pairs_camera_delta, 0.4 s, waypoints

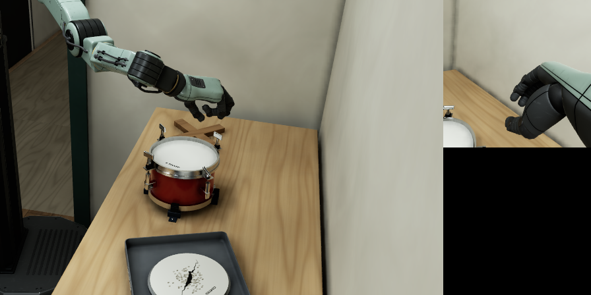R -31 -91 1530, 14 61 78, 96 -27 4, 32, tips 19 31 148, 31 81 150, 8 82 149, -14 48 80. Base. Camera 1848, 9 -87 -49

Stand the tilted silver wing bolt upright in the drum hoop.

position x=-10 y=+94 z=+53 grip=-1 thumb thumb_x=+0 thumb_y=+0 thumb_z=+0 index index_x=+0 index_y=+0 index_z=+0 ring ring_x=+0 ring_y=+0 ring_z=+0 | base forward=+0 left=+0 turn_left=+0.0
